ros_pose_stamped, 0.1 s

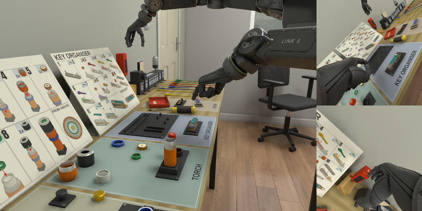R 607 -505 266, -6 -5 -100, 87 -49 -3, 59, tips 13 4 104, 18 75 105, 3 75 105, -10 75 102, -23 77 91. L 436 46 120, 12 -12 -99, -71 68 -17, 0, tips 27 -65 79, 24 -92 102, 5 -34 54, -8 -31 49, -18 -32 46. Base. Camera 661 693 307, -12 -95 -27, -99 13 -1
right_pose: {position: {x: 0.6071, y: -0.5045, z: 0.2663}, orientation: {x: 0.862, y: 0.505, z: -0.038, w: 0.005}}
right_gripper: {position: 0.0586}
right_thumb: {thumb_x: 0.0130, thumb_y: 0.0035, thumb_z: 0.1044}
right_index: {index_x: 0.0182, index_y: 0.0746, index_z: 0.1054}
right_middle: {middle_x: 0.0031, middle_y: 0.0748, middle_z: 0.1054}
right_ring: {ring_x: -0.0103, ring_y: 0.0747, ring_z: 0.1024}
right_little: {little_x: -0.0227, little_y: 0.0768, little_z: 0.0910}
left_pose: {position: {x: 0.4365, y: 0.0460, z: 0.1201}, orientation: {x: -0.389, y: 0.917, z: -0.079, w: 0.034}}
left_gripper: {position: 0.0000}
left_thumb: {thumb_x: 0.0274, thumb_y: -0.0653, thumb_z: 0.0794}
left_index: {index_x: 0.0243, index_y: -0.0921, index_z: 0.1022}
left_middle: {middle_x: 0.0046, middle_y: -0.0338, middle_z: 0.0538}
left_ring: {ring_x: -0.0085, ring_y: -0.0311, ring_z: 0.0493}
left_little: {little_x: -0.0185, little_y: -0.0315, little_z: 0.0456}
base: {forward: 0.0000, left: 0.0000, turn_left: 0.000}

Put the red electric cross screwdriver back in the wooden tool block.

finished: true
